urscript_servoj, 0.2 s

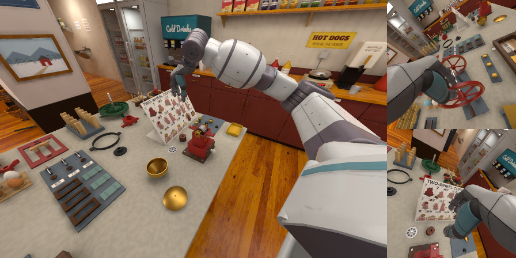R joints 100 70 -55 110 65 -85 45, 721 -422 335, 0 0 -100, 98 -18 0, 56, tips 21 20 153, 34 96 155, 9 96 154. L joints 75 77 -35 79 110 -82 -58, 667 625 233, 0 0 -100, -57 82 0, 6, tips 22 -42 153, 35 -68 154, 8 -69 154. Torso joints 451. Base. Head -41 37. Camera 197 -56 602, 60 -52 -61, -66 -75 0
servoj([1.7477, 1.2247, -0.9598, 1.9181, 1.1305, -1.4827, 0.7831]) # right
rq_move(136) # right
set_thumb([0.021, 0.020, 0.153]) # right
set_index([0.034, 0.096, 0.155]) # right
set_middle([0.009, 0.096, 0.154]) # right
servoj([1.3115, 1.3367, -0.6195, 1.3763, 1.9168, -1.4309, -1.0074]) # left
rq_move(243) # left
set_thumb([0.022, -0.042, 0.153]) # left
set_index([0.035, -0.068, 0.154]) # left
set_middle([0.008, -0.069, 0.154]) # left
set_torso([0.451])
set_base([0.000, 0.000, 0.0000])
set_head([-0.7195, 0.6514])

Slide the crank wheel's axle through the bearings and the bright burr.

servoj([1.7452, 1.2264, -0.9605, 1.9183, 1.1308, -1.4798, 0.7831]) # right
servoj([1.4111, 1.3125, -0.5925, 1.3569, 1.8940, -1.5436, -0.9653]) # left
rq_move(255) # left
set_thumb([0.026, -0.074, 0.140]) # left
set_index([0.030, -0.052, 0.147]) # left
set_middle([0.007, -0.053, 0.146]) # left
set_base([0.000, 0.000, -0.0005])
